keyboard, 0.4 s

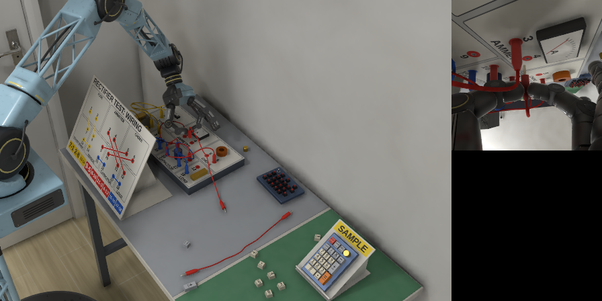R -117 1278 1572, 30 71 -64, 94 -13 31, 3, tips 0 -16 158, 30 93 177, 0 11 161, -30 94 177. Base. Camera 1358, 0 65 76, 100 -1 0

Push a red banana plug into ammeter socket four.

> d3 f7 w3 k4 e1 l1 x3
